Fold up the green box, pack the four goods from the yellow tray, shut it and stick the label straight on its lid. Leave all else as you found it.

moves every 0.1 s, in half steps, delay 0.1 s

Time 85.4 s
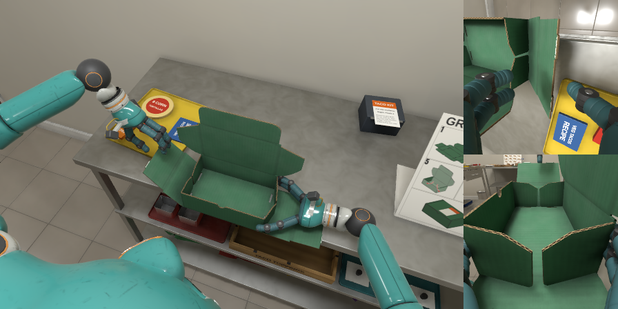C552 R528684348407516533533496594126t500418641i512576645m488575646e585661256 L448661376548586483419551529060t500539646i512462646m488462646e364624344

Rt500506503i500499501m500495503 L443554521484500449500
Rt500504502i500500501m500495502 L461556515487500460500
Rt500504502m500496502 L486560505491500477500
Rt500503501i500499500 L507554498
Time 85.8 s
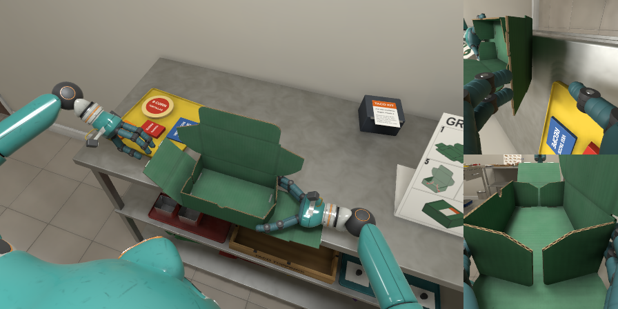C552 R528684348407516533533496594126t500417641i512579644m488577645e585661256 L438671380574562474441578521062t500540645i512461647m488461646e354637333

Rt500503501m500496501 L511534497
Rt500502501m500496501
Rm500497501
hold
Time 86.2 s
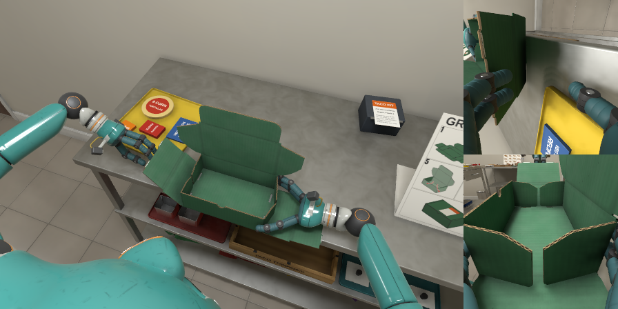C552 R528684349407516533533496594126t500416640i512579644m488577645e585661256 L440677379574561474442579520062t500540645i512461647m488461646e356641332

Rt500502501
hold
L500500498
L499500498
hold
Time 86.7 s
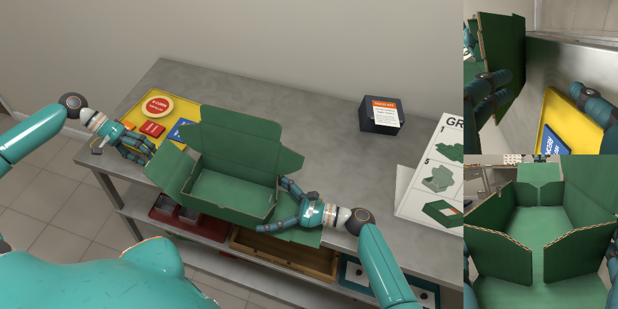C552 R528684349407516533533496594126t500416640i512580644m488578645e585661256 L440677379574562474442579520062t500540645i512461647m488461646e356641332

hold
L505500497500502498500
L525490490503504495500
L549478483508506492500
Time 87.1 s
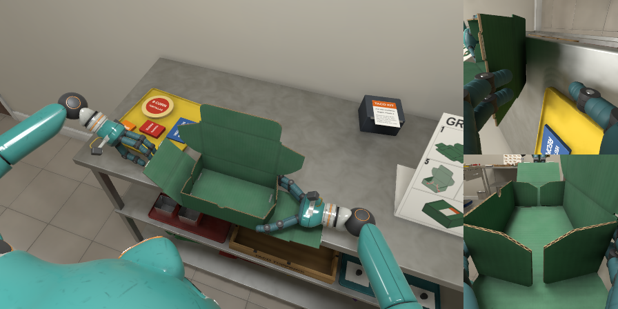C552 R528684349407516533533496594126t500416640i512580644m488578645e585661256 L440676379574561473442579521062t500540645i512461647m488461646e356641332

L562474482514510487500
L565476485519514482500e522516512
L567482488520516478500
L565488487518514478500
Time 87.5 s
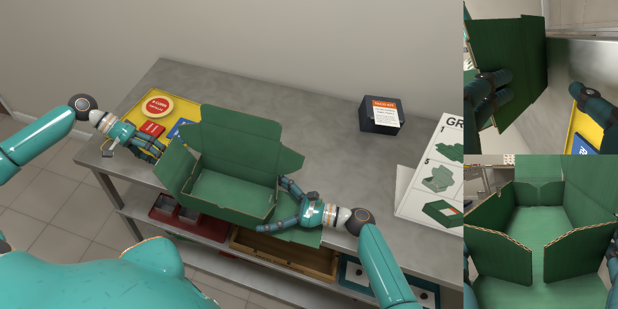C552 R528684348407516533533496594126t500416640i512580643m488578645e585661256 L452671375578556473452582532062t500540645i512461647m488461646e359644333

L563498487514510475500m500499501
Rt500505503m500494503 L559504486510506476500m500498501
Rt500515507i500490504m500487505 L553508484513504491500m500497501
Rt500528510i500480507m500477507 L546508487516504510500m500496501
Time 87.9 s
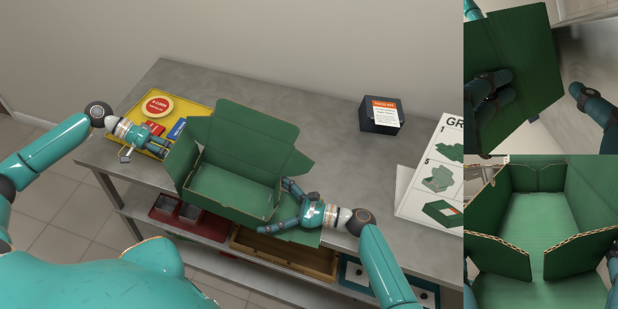C552 R528684348407516533533497594126t500414639i512581643m488578645e585661256 L465670372585545472470585544061t500540645i512461647m488464646e365652334

R496500501500500500500t500537511i500473508m500470507 L542504488523504532500m500495501
Rt500538511i500473508m500469507 L541508485527504550500
Rt500541511i500471509m500467508 L540510487529506557500m500491501
Ri500467509m500466508 L540516487531510559500i500498501m500487502
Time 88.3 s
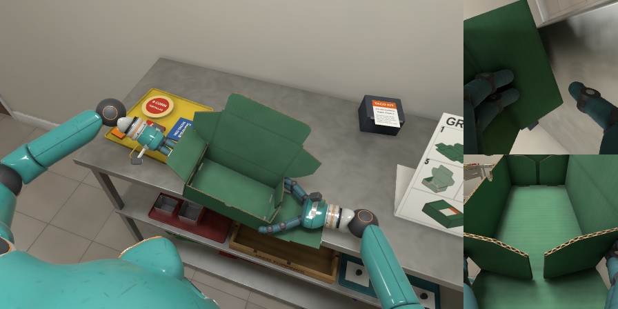C552 R530684348407516534534497594126t500416640i512578643m488576645e585660255 L472670371575563479458570558057t500540645i512463646m488469645e369646340

Ri500466509 L543522486531512559500i500495502m500484503
Rt500539511i500468509m500467508 L543524484531512559500i500493502m500479503
R500502502500500500500t500537511i500470509m500470508 L502500500499500498500t500496500i500495502m500477504
L498496501490496481500i500493502m500471503
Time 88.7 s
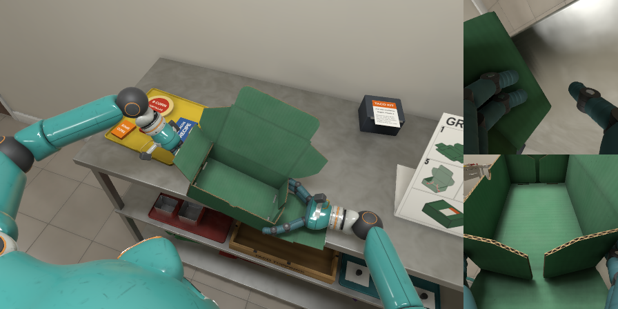C552 R533684347408516535535497594126t500415639i512578643m488576645e586660254 L474672371546588491444537574050t500540645i512468646m488479644e379635350

R488502505 Lt500497500m500471502
Li500500499m500477500
L512502495501498506500i500502499m500477500
Rt500534511i500474508m500473507 Lm500477500
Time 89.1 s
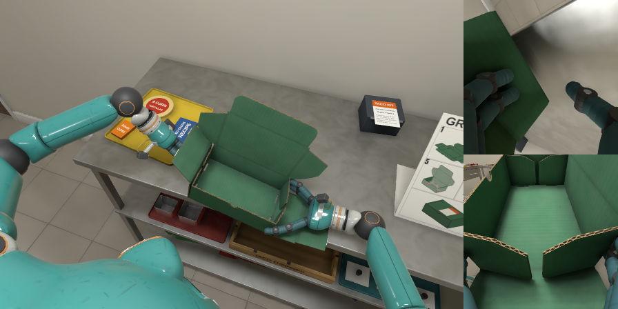C552 R534684347408516535535497594126t500415639i512576644m488575646e586660254 L473671372555583487447546571055t500537645i512462647m488468647e375637347

R478502505t500527510i500480507m500480506 L524510487507504520500t500503500i500498500m500473499
R457500508500498500500t500519508i500486505m500486504 L551522475527514558500m500472499
R444498509501496502500t500515507i500490505m500489504 L567526471534516570500m500471498
R506500501500500500500m500489504 L501500502499498498500m500464499
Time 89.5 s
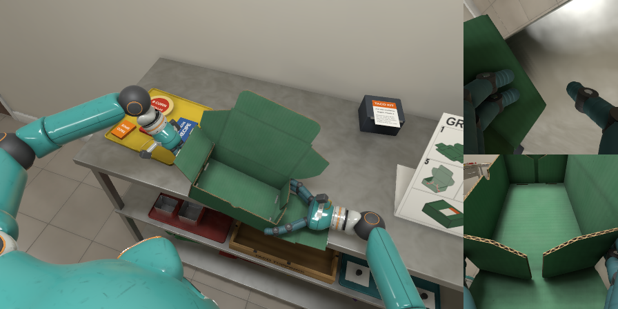C552 R533685347408517536536497593126t500413638i512579643m488576645e586660253 L474672372539592493443530576055t500539645i512462647m488472645e382633352

R508498502t500515509i500487507m500491504 L489500502487494478500m500458498
Rt500513508i500490505m500494503 Lm500464496
R487496503502500500500 Lm500480496
Lm500483497
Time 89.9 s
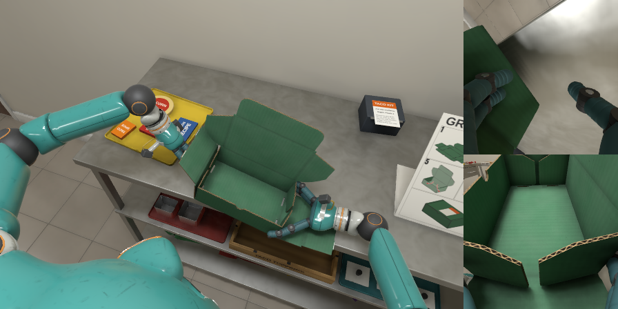C552 R535685347408518535536498593126t500409636i512582642m488576645e586660253 L473672372540591493444531577066t500540645i512462647m488451647e381632352

Rt500514508 Lm500486498
Lm500489499
Lm500491500
Lm500493500
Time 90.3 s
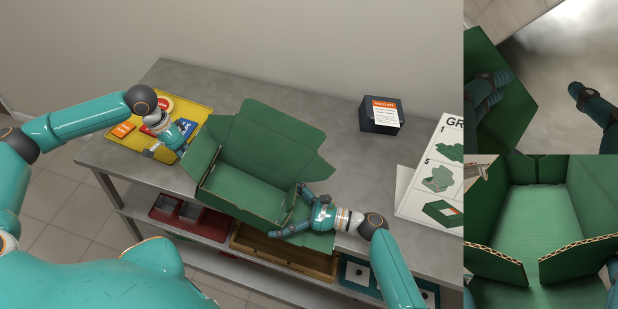C552 R536685347408517535536498593126t500409636i512582642m488577645e586660253 L474672372539592493444530577067t500540645i512461647m488450646e381632352

Lm500495500
L502506499500496502500m500496500
L489510503494494499500m500497501
L475512508491490494500m500498501
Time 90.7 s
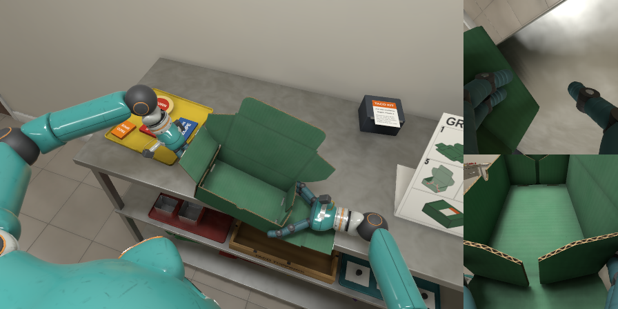C552 R535685347408517536536498593126t500409636i512582642m488577645e586660253 L474672372540591493443531576065t500540645i512461647m488453647e381632352

L466512512490488491500m500499501
L461508515486488490500m500501500
Rt500510506i500490504m500491503 L454508518481486487500m500503500
L450506519478484482500m500504499
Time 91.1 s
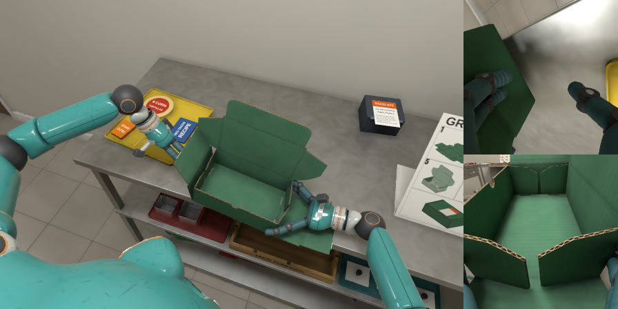C552 R534684347408517535536497593126t500412638i512580643m488577645e586660253 L467674375547587487440542568065t500540645i512461647m488454648e375634348

L448504520476484480500m500504499
Ri500495502m500491503 L446498520478486482500m500504499
Rt500510505m500491504 L443490521479488485500m500504500
Rt500511506i500495503m500490504 L441482523481490487500
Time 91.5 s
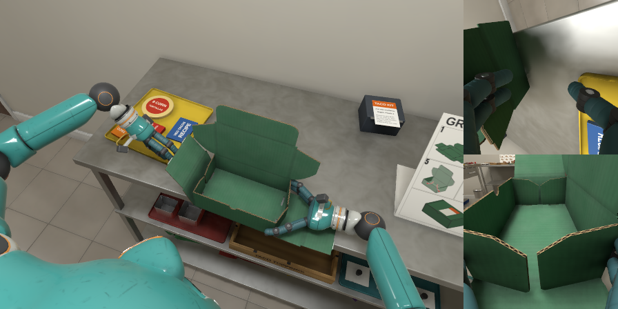C552 R534685347408517536536497593126t500412638i512577644m488575645e586660253 L456674379560577479441561553062t500540645i512461647m488459646e366637342

L439478522480490489500
Rt500512506i500492504m500487505 L448480518484492490500
L471488509
Rt500514507i500490504m500486505
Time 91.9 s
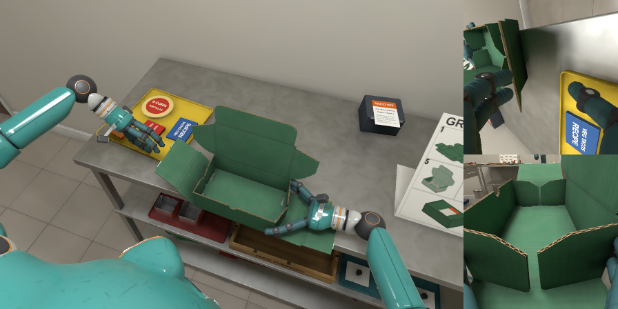C552 R534684347408517536536497593126t500413638i512578645m488575646e586660253 L444669383568569474443572540061t500540645i512461647m488461647e361636339

hold
Rt500515507i500489504m500484505 L500502500
Rt500516508 L503494497495492505500
Rt500517508i500489504m500483506 L514474487482476516500
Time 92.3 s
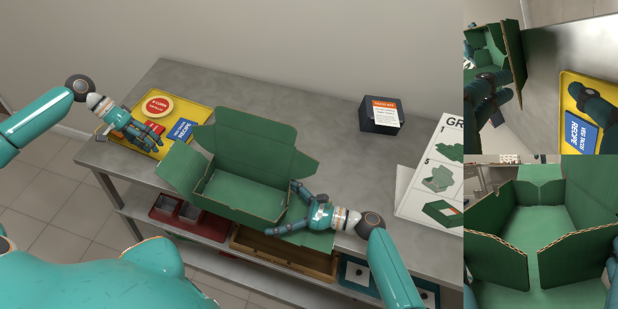C552 R534685347408517536536497593126t500413638i512577645m488574646e586660253 L444669383568569474443572540061t500540645i512461647m488461647e360636338

Rt500518508i500489504 L522456477472464524500
Rt500519509i500489504m500482506 L528452476467458527500
Rt500520509i500488504m500480506 L536458478470462523500
Rt500521509m500479506 L552470482480476516500
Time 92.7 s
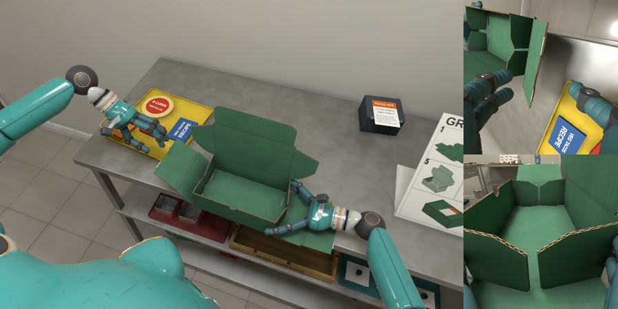C552 R534684347408517536536497593126t500413638i512576645m488574646e586660253 L449660379562575477424565508061t500540645i512461647m488461647e360629340

Ri500488504m500479506 L565486485490488508500
Rt500520509i500489504m500482506 L575496489
Rt500516508i500492503m500485505 L572500501
Rt500514507i500495503m500487505 L556504522e549504526
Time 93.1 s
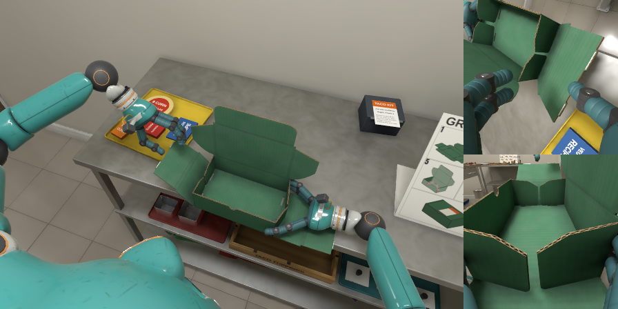C552 R534685347408517536536497593126t500413638i512575645m488574646e586660253 L463657376559577476420560498061t500540645i512461647m488461647e368628346

Rt500512506i500497502m500488504 L537506542e546500524
Rt500511506i500496502 L526506552e546500522
Rt500513506i500491503m500484505 L523510551e547502520
Rt500515507i500490504m500482506 L521510550e545500517
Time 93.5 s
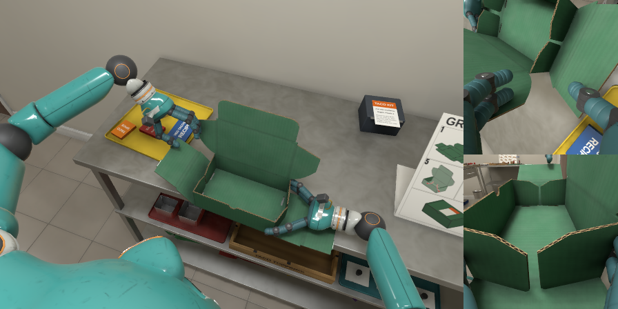C552 R534685347408517536536498593126t500413639i512578645m488575646e586660253 L471659384559577476421561498061t500540645i512461647m488461647e379628351

Rt500513506i500492503m500485505 L521512548e545500517
R500502500t500510505i500497502m500489504 L521514548e546498515
Rt500508504i500499501m500491503 L511508531
Rt500501501i500505498m500512496 L488494489
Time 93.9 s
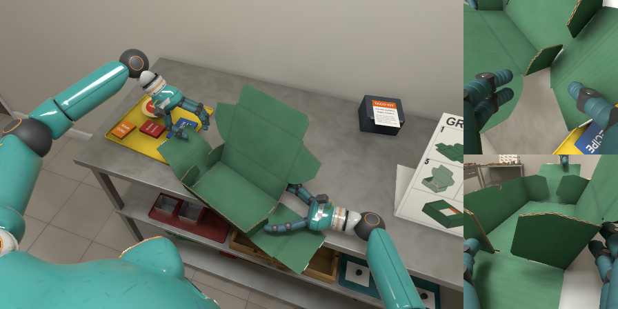C552 R534685347408517536536497593126t500423644i512571647m488563650e586660253 L476661394559577476420561498061t500540645i512461647m488461647e389628355

L468486455
L454484445
L455486456
hold
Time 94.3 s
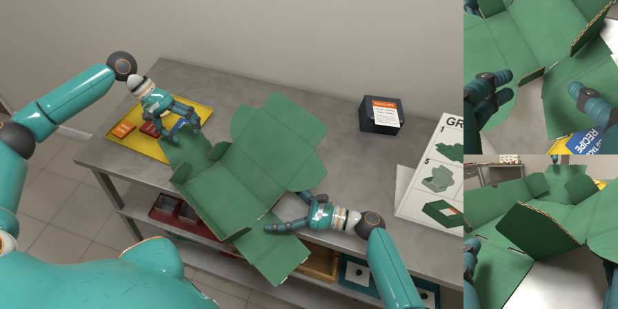C552 R534685347408517536536497593126t500423644i512576646m488575646e586660253 L468659386559577477420560498061t500540645i512461647m488461647e380628352

L495498497
hold
L500500500
L457504490500502498500
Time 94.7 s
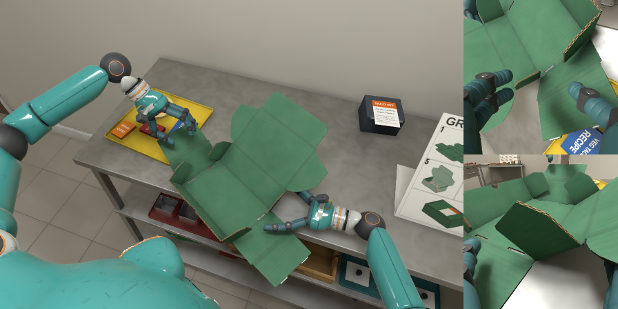C552 R534685347408517536536497593126t500423644i512576645m488576646e586660253 L467658385559577476420561498061t500540645i512461647m488461647e377628351

L393510476501504494500
L376526476506510485500
L408546488512520476500
L449562500513524472500
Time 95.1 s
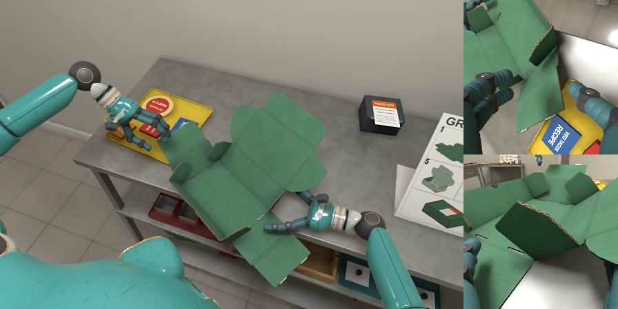C552 R534684347408517536536497593126t500423644i512576645m488576646e586660253 L447662381564573476426567504061t500540645i512461647m488461647e362629342

L472562504511522472500
L487562501510518478500
L502558499508512483500
L511542498506508491500
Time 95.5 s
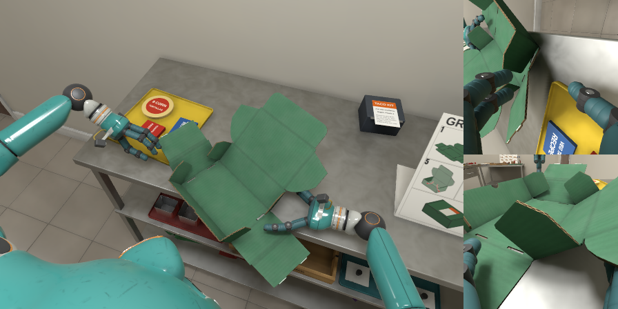C552 R534685347408517536536497593126t500423644i512576645m488576646e586660253 L442675382573562471441578520061t500540645i512461647m488461647e359639336

L507518498503504497500
hold
L500500500
Rt500501501i500499501m500499500 Lt500501500i500499500m500499500
R507504504500496500500t500492496i500508495m500508495 L498480500506502508500t500509500i500491500m500491500e490474506
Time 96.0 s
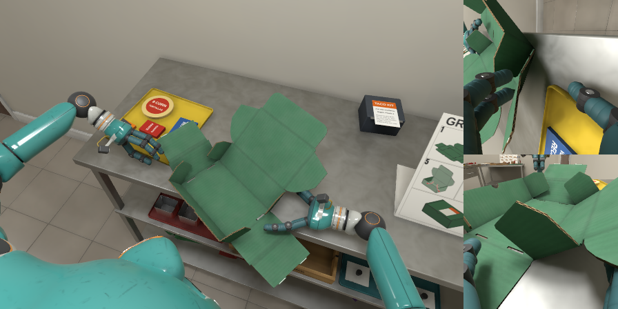C552 R534685347408517536536497593126t500423644i512576645m488576646e586660253 L443678381574560470444580523061t500540645i512461647m488461647e361643335

R518508509500490500500t500484489i500518487m500516489 L493448496516508518500t500514500i500486500m500486500
R526510512501486502500t500477482i500525483m500525484 L493426494524512527500
R525512514501484502500t500482485m500521487 L504428491526514529500t500507500
R518510511502488500500i500511493 L526440488523516530500
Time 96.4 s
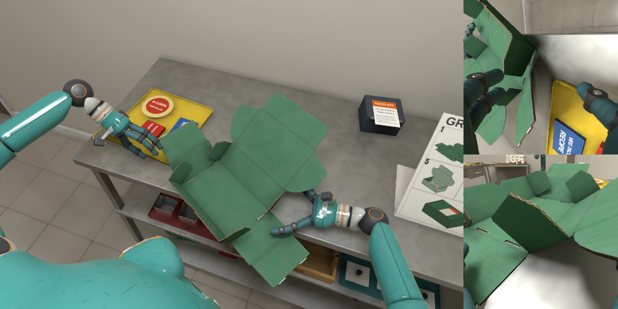C552 R537686349406516530530497595126t500409635i512591636m488590637e585660259 L442670381565571474437570534084t500551646i512450647m488450647e358635337

R509502504 L553454484522518534500
Rm500500499 L579466480522520536500i500499500
L592474477522520536500
L594478478520518536500
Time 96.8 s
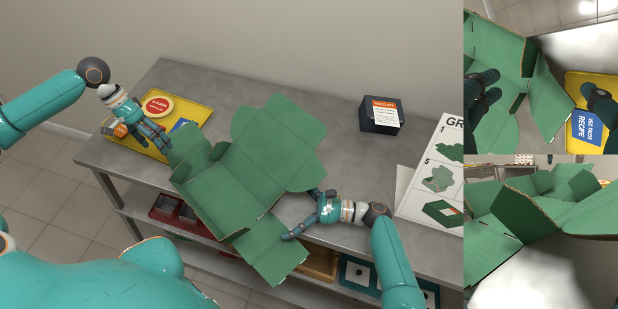C552 R540687350404515525525496597126t500398626i512602628m488602629e583659264 L452660377542589481429545553089t500554646i512448647m488448647e368625347

L596480478522518536500
L594490478519518531500
L589506474515514524500
L585522471510510519500
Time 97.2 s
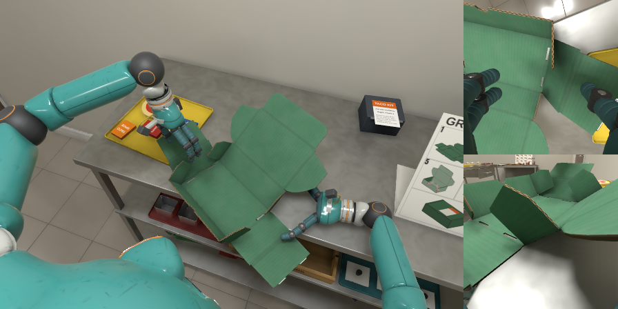C552 R540687350404515525525496597126t500398626i512603628m488602629e583659264 L471656373516598492429517568089t500554646i512447647m488448647e392619358

L582534469507508514500
L575544471505508512500e582504502
L564548474506508510500
L546554482505506505500
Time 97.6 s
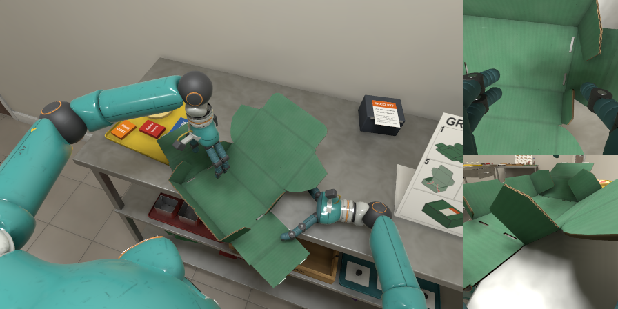C552 R540687350404516525525496597126t500398626i512603628m488602629e583659264 L488663366504600497433504574089t500554646i512447647m488448647e413620359

L523564489501502502500
L509566496
L504564499
L502560499
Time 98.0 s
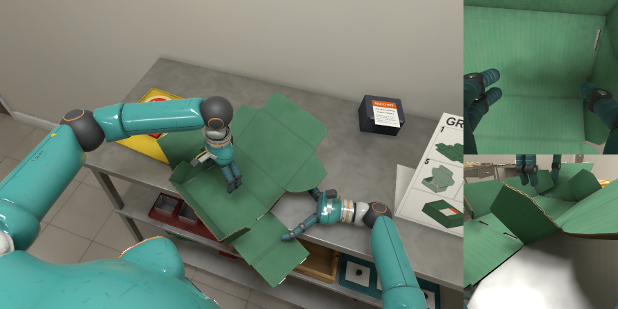C552 R540687350404516525525496597126t500398626i512603628m488602629e583659264 L495676363500600499434501575089t500554646i512447647m488448647e420625358

L500552498
L500544500
L498538500
L500526500
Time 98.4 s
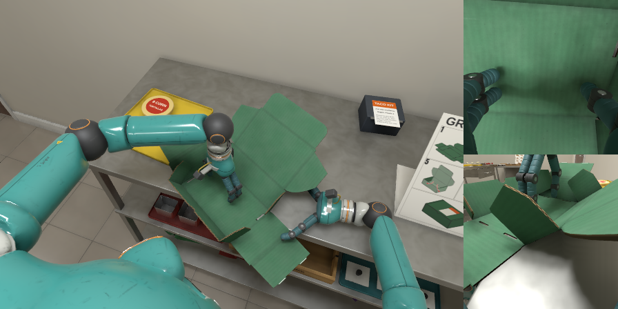C552 R540687350404516525525496597126t500398626i512603628m488602629e583659264 L495687363501600499434501575089t500554646i512447647m488448647e420631357

L500512500
hold
Lm500499500
hold
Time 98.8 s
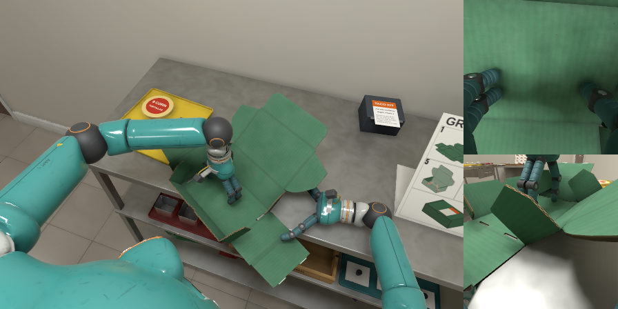C552 R540687350404516525525496597126t500398626i512603628m488602629e583659264 L495689363501600499434501575090t500554645i512447646m488448647e420632356

L500510500500494500500
L500510500500486500500
L498510500500480502500m500499500
L498510500500478502500m500499500
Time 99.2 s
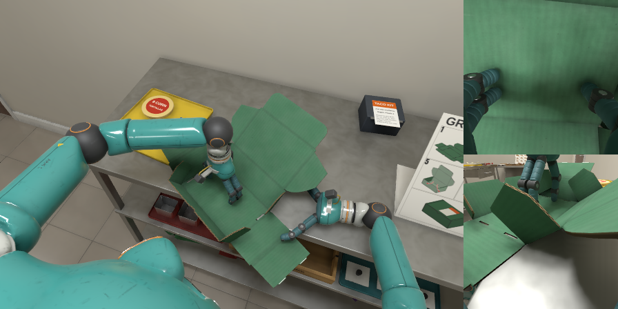C552 R540687350404516525525496597126t500398626i512603628m488602629e583659264 L495689363501600499431502573090t500555645i512447646m488447647e420633356

L498510500500478500500t500499500
L498510500500478500500
L498510500500476500500t500498500
L498510500500476500500
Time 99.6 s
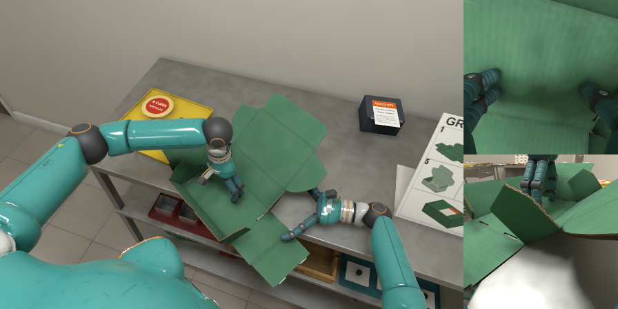C552 R540687350404516525525496597126t500398626i512603628m488602629e583659264 L495689363501600499422501562092t500555645i512447646m488446646e420633356

L498510500500476500500m500501500
L498510500500476500500t500498501
L499510498500476500500t500498501i500500501
L499510498500478500500
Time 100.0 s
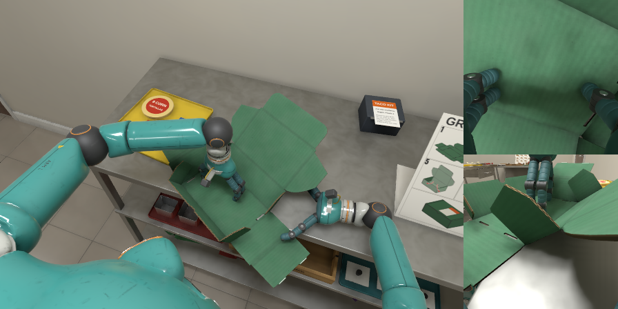C552 R540687350404516525525496597126t500398626i512603628m488602629e583659264 L495689363501600500413501549091t500555645i512447646m488446646e420634356

L499510498498478500500t500497501
L499510498498476500500
L499516498500482500500
L499524498500490500500
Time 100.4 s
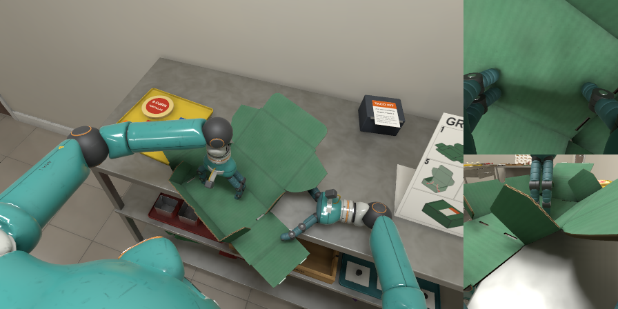C552 R540687350404516525525496597126t500398626i512603628m488602629e583659264 L495689363501600500407501536091t500555646i512447647m488447646e420635356

L499528498
Lt500496500
L496528499
hold
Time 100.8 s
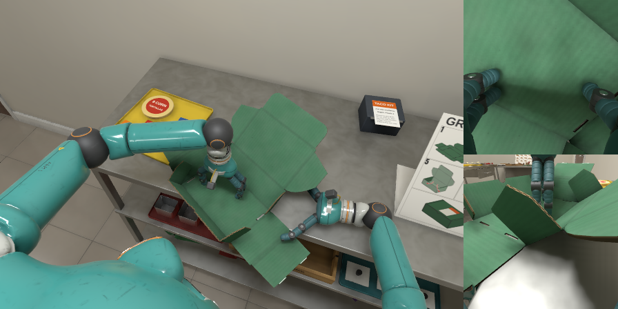C552 R540687349404516525525496597126t500398626i512603628m488602629e583659264 L495689363501600500406501533092t500556645i512447646m488447646e420635355

Lt500495501
R503498488497510497500 L496520499
R503498462494524490500 L496510499t500494501
R502498441493534486500 L493500496
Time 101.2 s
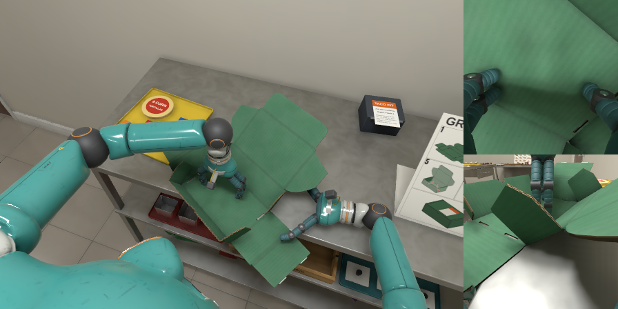C552 R540687349405517528527497596126t500398626i512603628m488602629e584659261 L495689363501600500405501533091t500555645i512447646m488446646e420635355

R497496437493540486500 L491494496t500495501
R486496441489540485500e536454387 L487492495t500497501
R472498448486536482500e537432416 L483492494t500501500
R465502458486532480500 L481498493t500504499
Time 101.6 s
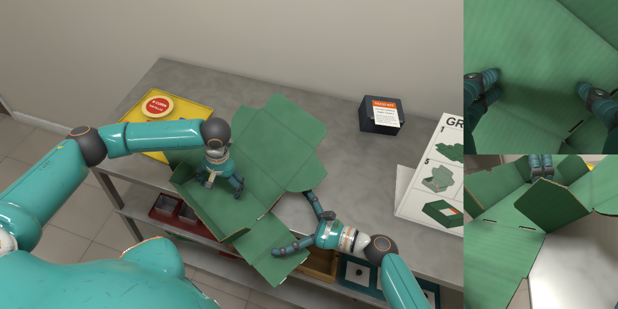C552 R539687337419529551553499585126t500398626i512603628m488602629e592654234 L493688362501600500405501532086t500550646i512446647m488447646e418635356

R468504470489524485500 L483502496
R474504479490520489500 L487504495i500500499
R476506482490518489500 L489502495t500501500
R472500481492512492500e515444522 L488502497
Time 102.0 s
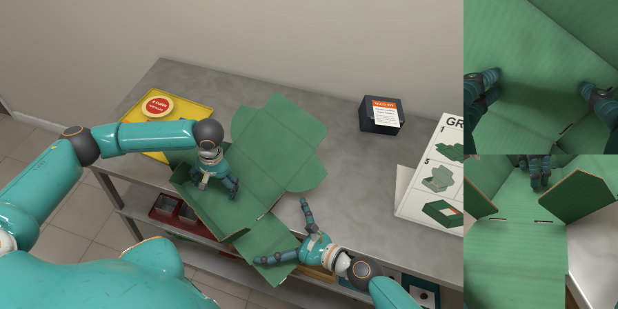C552 R533688330435543562568499573126t500398626i512603628m488602629e599638229 L490688361501600500405501532090t500554645i512447647m488447646e414636356

R477498484495506495500e495512486 L490502498
R492504490495510495500e484554463 L495502497
R501510494494512492500e483554467 L495504495
R501504496496512491500e483542475 L495502497
